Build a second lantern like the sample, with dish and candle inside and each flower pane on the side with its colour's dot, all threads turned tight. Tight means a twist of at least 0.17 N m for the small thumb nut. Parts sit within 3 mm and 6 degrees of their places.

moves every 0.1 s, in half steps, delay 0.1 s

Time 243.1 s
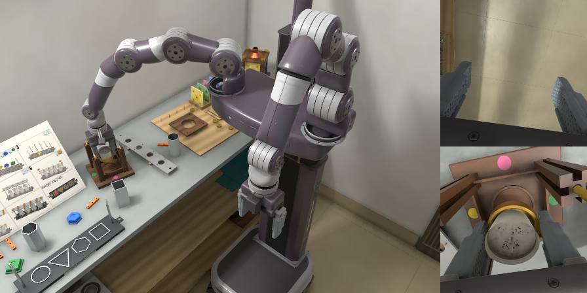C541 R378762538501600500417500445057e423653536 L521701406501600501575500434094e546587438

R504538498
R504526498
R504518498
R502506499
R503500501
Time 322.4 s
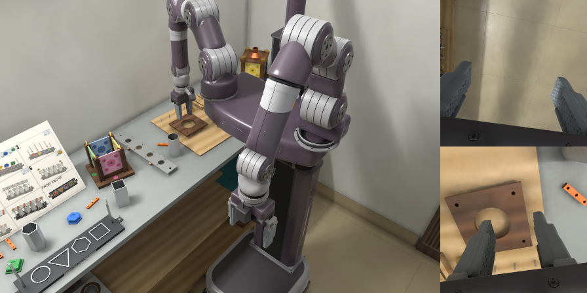C541 R455752597500600500427500432045e462627584 L514701399501600501575500434094e539587431

hold
hold
hold
hold
R499498498
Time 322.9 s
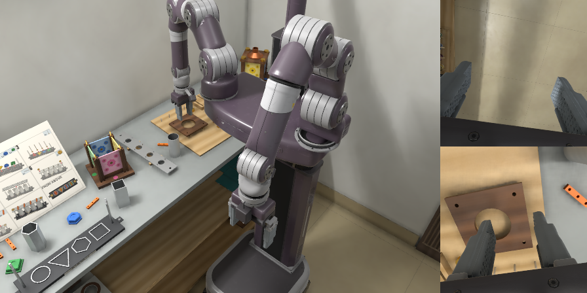C541 R455753597500600500427500431045e462627584 L515701399501600501575500434094e539587431

R498498496
hold
hold
hold
R495520507
R485542514
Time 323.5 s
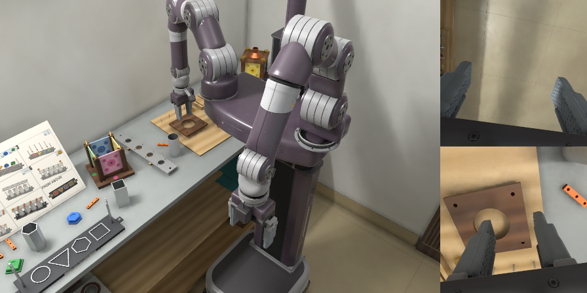C541 R454753597500600500427500431045e461629584 L515701399501600501575500434094e539587431

R477560522
R475570526500498500500
R478568519
R486558511
R495542504503500501500
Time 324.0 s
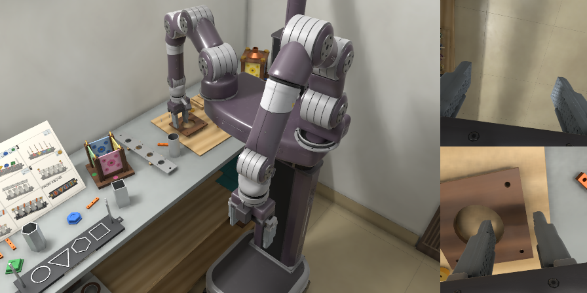C541 R448771602501600499428500431045e457647587 L514701399501600501575500434094e539587431

R500528500
R502514499
hold
hold
hold
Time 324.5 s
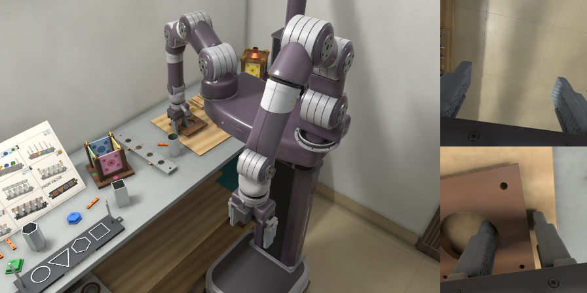C541 R448776603500600500428500431045e457652587 L515701399501600501575500434094e539587431

R502498499500500500460
R502498499500500500460
R500498500500500500460
hold
R501498497
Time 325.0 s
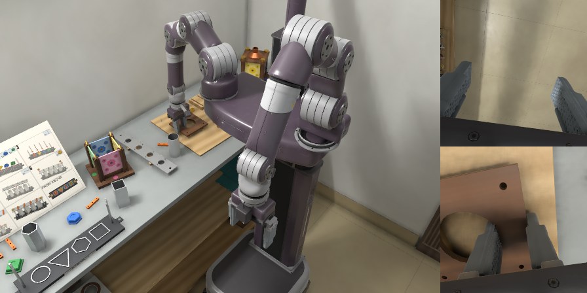C541 R448776603500600500428500431031e457652587 L515701399501600501575500434094e539587431

hold
R502488499
R502472499
R502450499
R502424499
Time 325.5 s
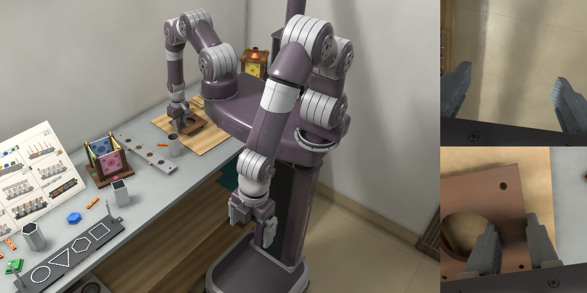C541 R448770603500600500428500431031e457646587 L515701399501600500575500434094e539587431

R502406499
R502396499
R501394497
R498390496
R485408478
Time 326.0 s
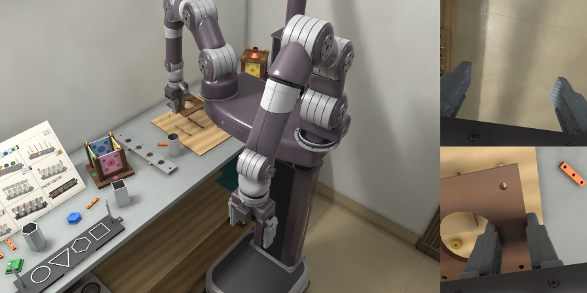C541 R448743602500600501428501431031e460620581 L515701399501600500575500434094e539587431

R461438448499504498500
R442466421500506500500
R434486410498506501500
R431496404498506501500
R431498404498506501500
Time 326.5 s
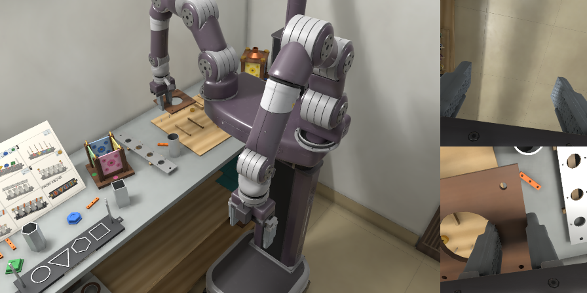C541 R432734582501600501424501435031e449611566 L514701399501600500575500434094e539587431

R431498404498506501500
R434498405498506501500
R431500404497506504500
R431500403497508504500
R431498404498508501500
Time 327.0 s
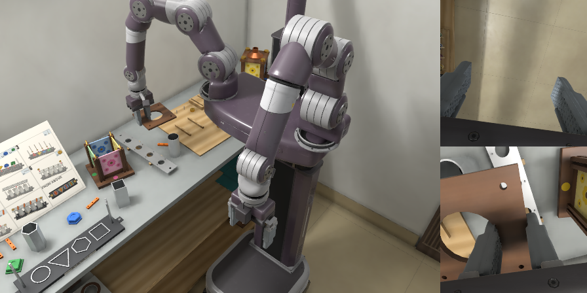C541 R413734556500600501420501440031e437612547 L514701399501600500575500434094e539587431

R432498406498506501500
R434498410498506501500
R438498414499506503500
R451498430499504503500
R466498452
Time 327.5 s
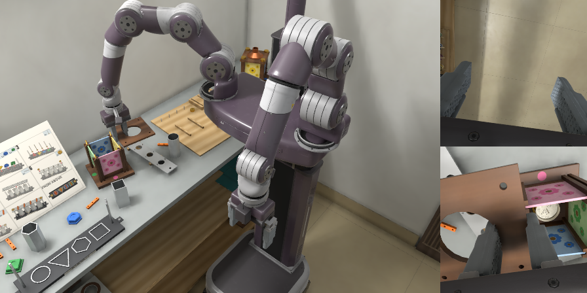C541 R396734533500600501417501444031e429616530 L514701399501600501575500434094e539587431

R482496471498502501500
hold
hold
R503498501
hold
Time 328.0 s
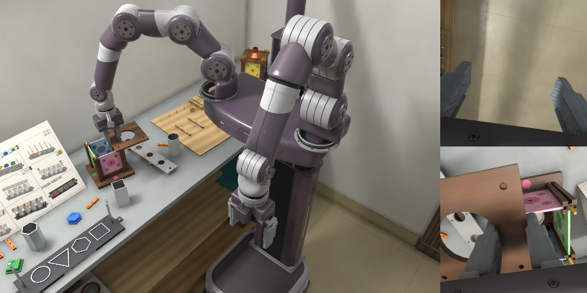C541 R393734530500600500416500445031e428617528 L515701399501600501575500434094e540587431

hold
hold
R504496500
hold
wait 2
R483500502
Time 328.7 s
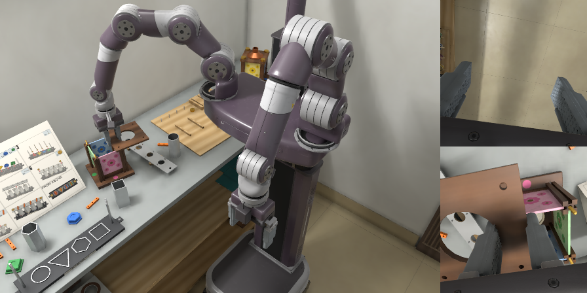C541 R393734530500600500416500445031e428616528 L514701399501600501575500434094e539587431

R459502502
R439504503
R428506504499500503500
R428506502
R430508503
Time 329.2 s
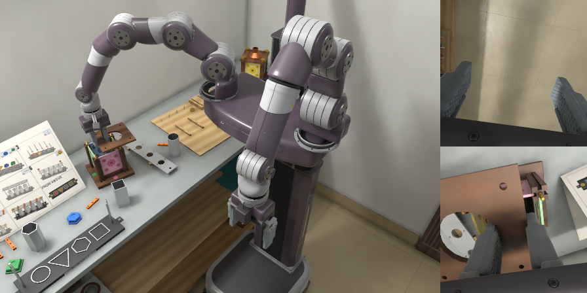C541 R376736530500600500416500445031e422626528 L514701399501600501575500434094e540587431

R448512503
R470516501
R489518501
R500514500
R502506499
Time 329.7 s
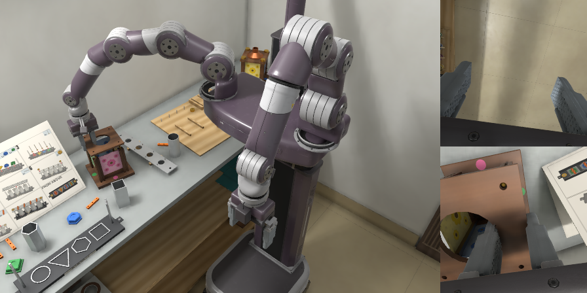C541 R368741531500600500416500445031e419635528 L514701399501600501575500434094e540587431

hold
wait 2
R504498503
R503498507
hold
R503498501
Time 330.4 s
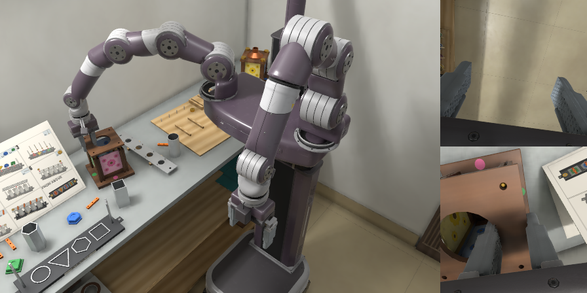C541 R368741532500600500416500445031e419636529 L514701399501600501575500434094e540587431

R503502501
R503504501
R503504501
R502502499
R502500499
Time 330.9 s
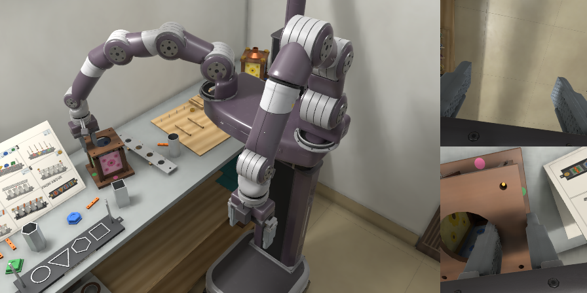C541 R368743532500600500416500445031e418637529 L514701399501600501575500434094e540587431

hold
hold
R504502500
R503508501
R503510501
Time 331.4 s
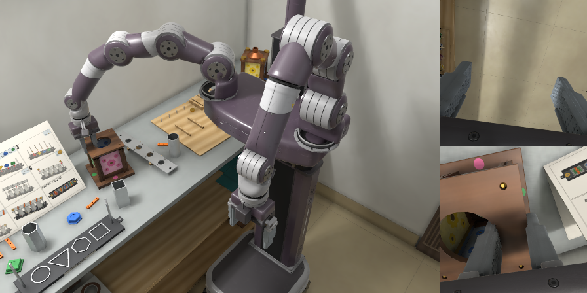C541 R368744532500600500416500445031e418638529 L514701399501600501575500434094e540587431

R503508501
R503508501
R503508501
hold
hold
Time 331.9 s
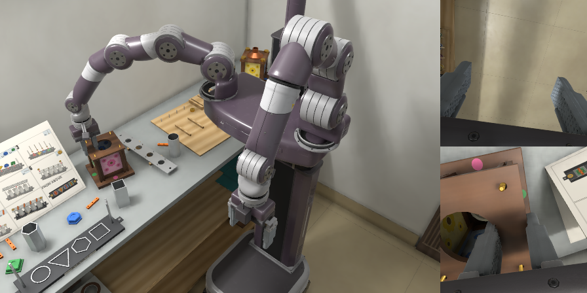C541 R368747532500600500416500445031e418641529 L515701399501600501575500434094e540587431

hold
hold
R503500501500498500515
R503498501
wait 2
R504488498
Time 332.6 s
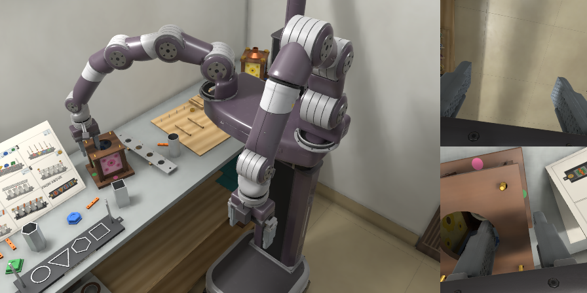C541 R368747532500600500417500444046e418641529 L514701399501600501575500434094e540587431

R504472498
R510454506500498500500
R519436522500494500500
R538440546500484500500
R563468570500474500500
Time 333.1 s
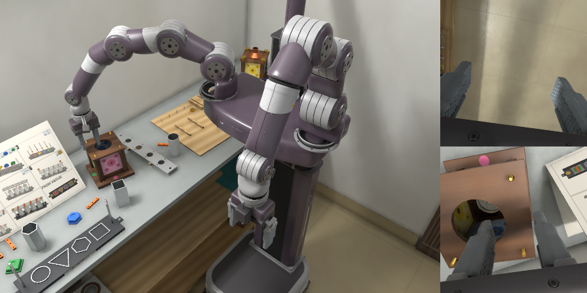C541 R370736535499600500419499441046e421628532 L514701399501600501575500434094e540587431

R575490586500468500500
R578498591500466500500
R579498590501466497500
R579498590501466497500
R579498590502464499500
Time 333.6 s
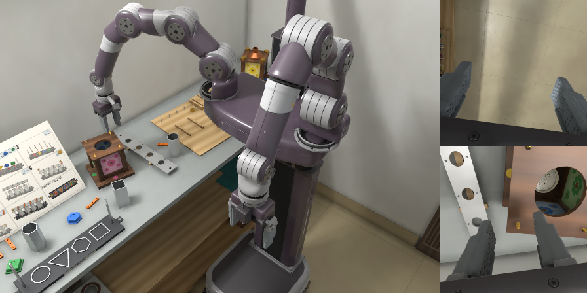C541 R390734558499600499441499420046e430619548 L514701399501600501575500434094e539587431

R579498590502466499500
R579498590502466499500
R578498591502466499500
R578498591501466497500
R578498591501466497500
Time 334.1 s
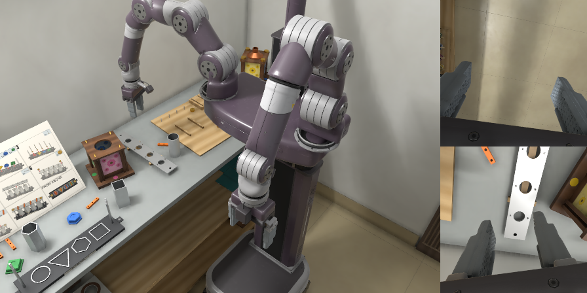C541 R411734583499600499470499405046e442616565 L515701399501600501575500434094e539587431

R580500592504466498500
R579500590504466498500
R577498590502466499500
R578498591502466499500
R578500591502466499500
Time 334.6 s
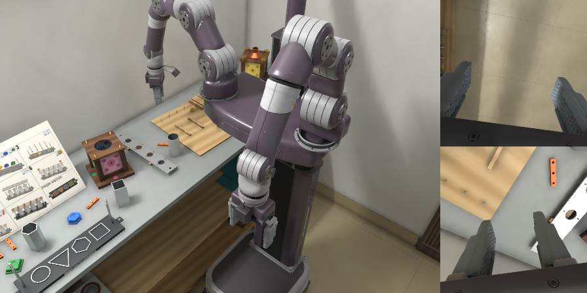C541 R432734609499600499502499400046e456618580 L515701399501600501575500434094e539587431

R578500591502466499500
R578498591502466499500
R578498593502464499500
R577508590504466498500
R571524583504470498500
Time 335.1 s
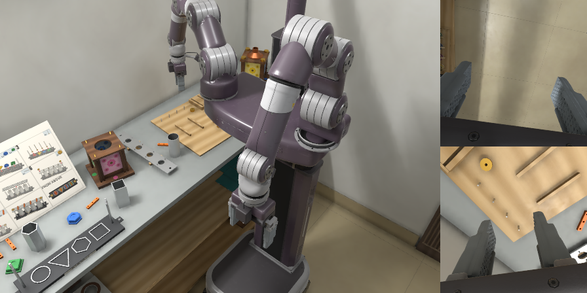C541 R453734634499600499535499406046e470625593 L515701399501600501575500434094e539587431

R556552564502476499500
R530588534502486499500
R510606511
R503602501
R501582497
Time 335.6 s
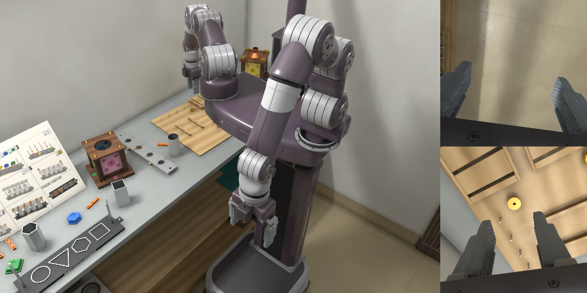C541 R463755645500600499548499412046e474649600 L515701399501600501575500434094e539587431

R501558497
R502534499
R502512499
hold
hold
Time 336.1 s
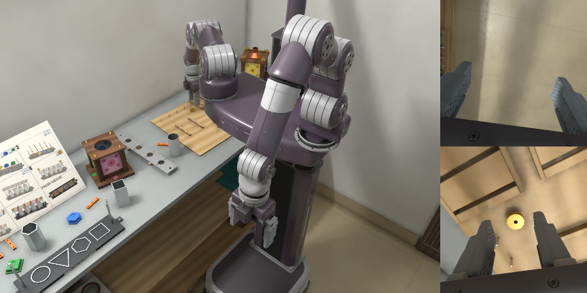C541 R463766645500600500548500412046e474657599 L515701399501600501575500434094e539587431

hold
hold
R498500496
hold
hold
hold
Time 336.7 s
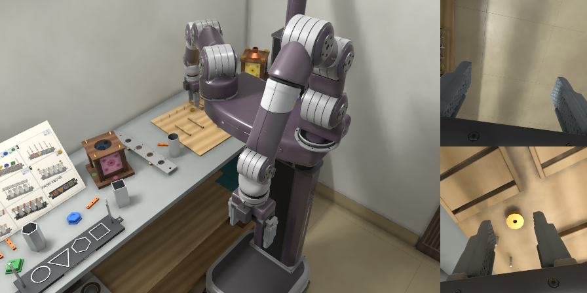C541 R462766645500600500548500412046e474658599 L515701399501600500575500434094e539587431

R493512495500500500491
R487526491
R489534492
R491536495
R496530497
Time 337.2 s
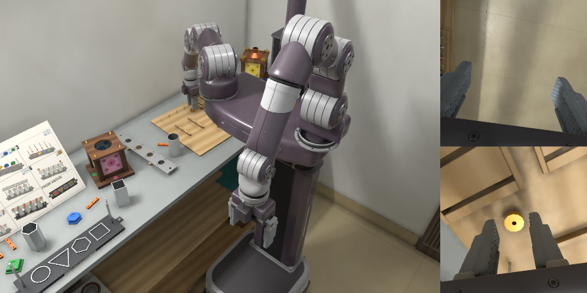C541 R460774644500600500548500412037e473666598 L515701399501600501575500434094e539587431

R499522498
R501510497
R501502497
hold
hold
R501498497500500500463
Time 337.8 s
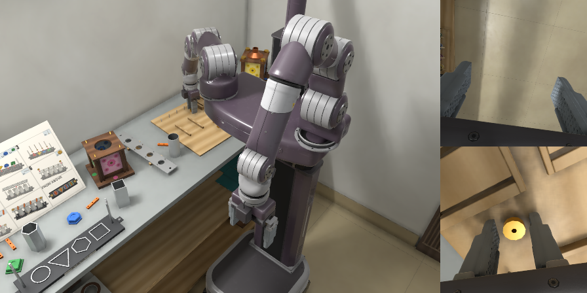C541 R460777644500600500548500412037e473669597 L515701399501600500575500434094e539587431

hold
hold
hold
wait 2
R500494500
R500482500
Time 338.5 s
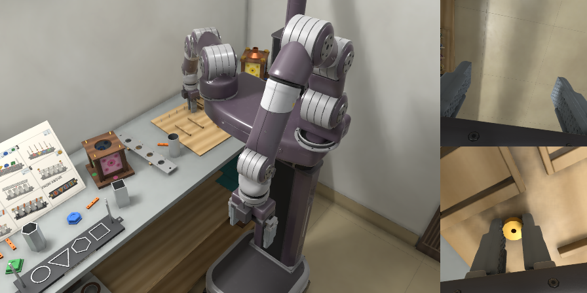C541 R460777644500600500548500412022e473669598 L515701399501600500575500434094e539587431

R502464499
R501436497
R501414497
R501400497
R501392497
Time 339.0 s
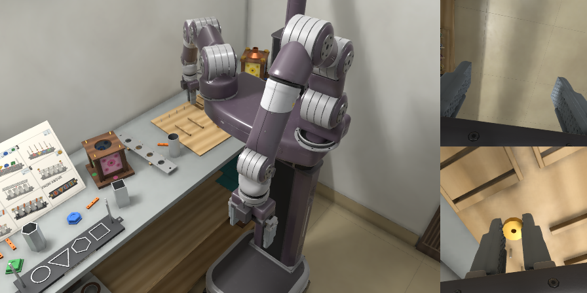C541 R460759644500600501548501412022e473649599 L515701399501600500575500434094e539587431

R501388497
R498394492497496499500
R482414467497480499500
R464438435497464499500
R452464414500452500500
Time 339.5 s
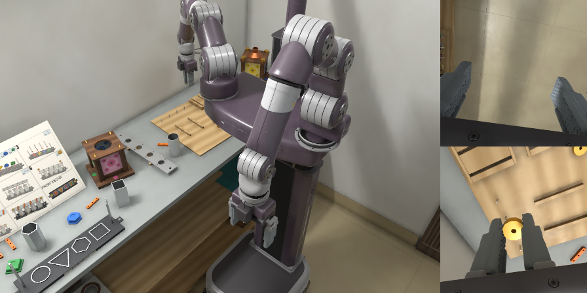C541 R456734637500600501560500420022e470625593 L515701399501600500575500434094e539587431

R446484402500444500500
R443492396497442499500
R443492396497442499500
R445494396498442501500
R446494397498442501500
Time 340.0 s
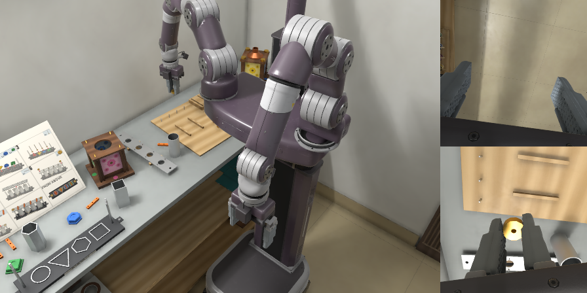C541 R440732610500600501592500462022e459615579 L515701399501600500575499434094e539587431

R443492396498440501500
R443492396498440501500
R444494398498442501500
R444494398498442501500
R444494398496442502500
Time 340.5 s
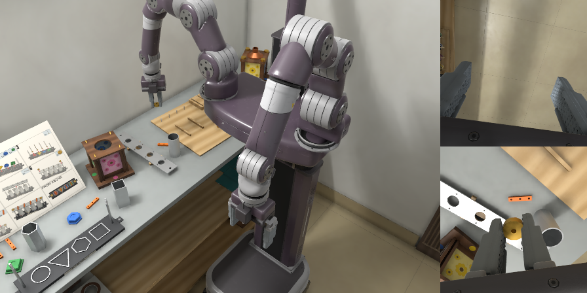C541 R424731582500600502599499517022e447610563 L514701399501600500575500434094e539587431

R446494397496442502500
R444494398498442501500
R445494400498442501500
R445494400498442501500
R445494400498442501500
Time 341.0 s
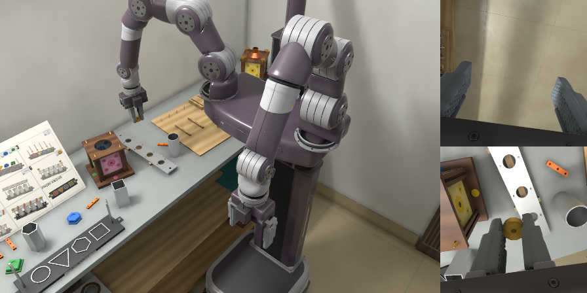C541 R408729554500600501575499566022e437609544 L514701399501600500575500434094e539587431

R448494407498446501500
R456494419498454501500
R469494440496466502500
R480496459496476502500
R490496478
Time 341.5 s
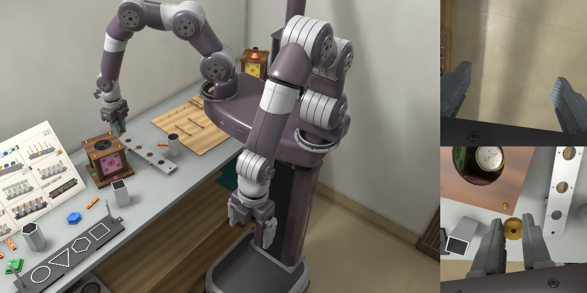C541 R397729535500600500545500589022e432611531 L514701399501600501575500434094e539587431

R497498495500496500500
hold
hold
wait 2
R505496502
hold
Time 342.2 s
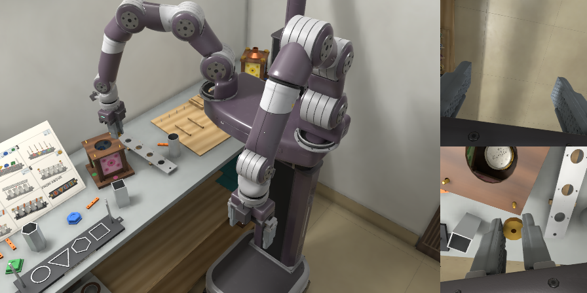C541 R396729534500600500543500590022e432611531 L514701399501600501575500434094e539587431

hold
hold
R503498501
hold
R501508502
R497526504498500501500
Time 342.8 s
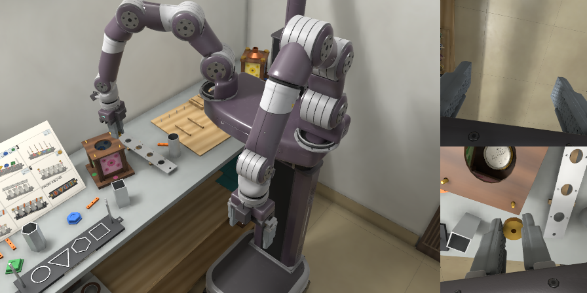C541 R397729534500600500543500590022e432612531 L514701399501600501575500434094e539587431

R496536506
R495534504
R499528503
R503520501
R504510500
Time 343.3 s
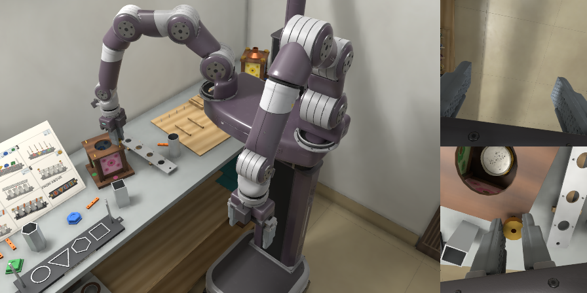C541 R395739535500600500543500590022e428619532 L514701399501600501575500434094e539587431

R504502498
hold
hold
hold
R501498502500502500500
R501498502
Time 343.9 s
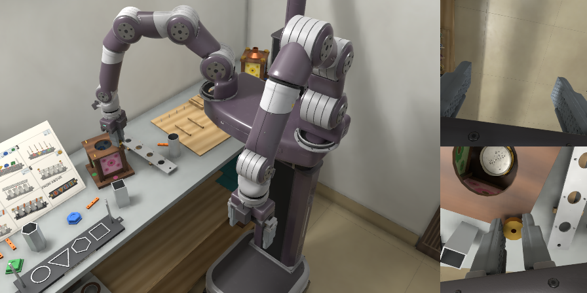C541 R395739535500600500544500590022e428620532 L514701399501600501575500434094e539587431

hold
hold
R504500498
R504502498
R505502497
R506502499
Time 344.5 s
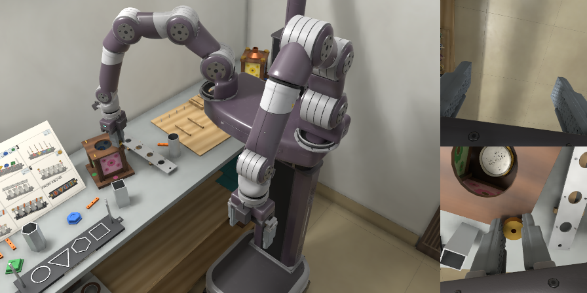C541 R395740535500600500544500590022e427621532 L514701399501600501575500434094e539587431

R504504500
R503504501
hold
R503498501
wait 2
R503502501
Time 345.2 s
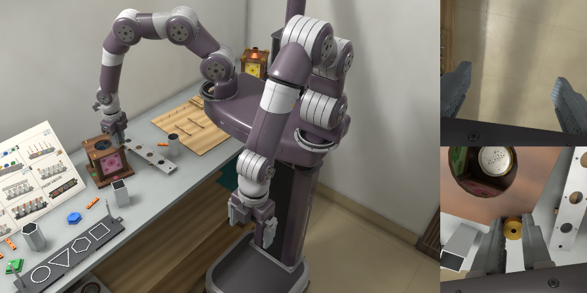C541 R396741535500600500544500590022e427622532 L514701399501600501575500434094e539587431

R503506501500508500500
R503504501500548500500
R503502501500592500500
R500502500500612500500
R500502500501614502500
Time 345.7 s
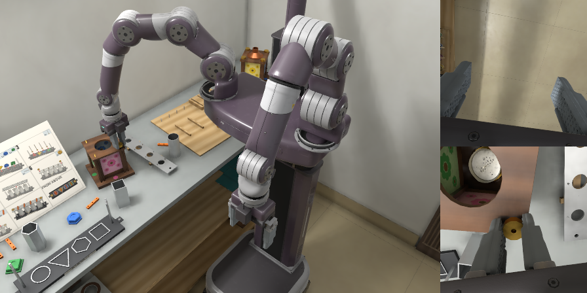C541 R396742535500600500580500559022e427623532 L515701399501600501575500434094e539587431

R500502500501614502500
R500502500500616500500
R500502500498614501500
R500502500500616500500
R500502500500616500500
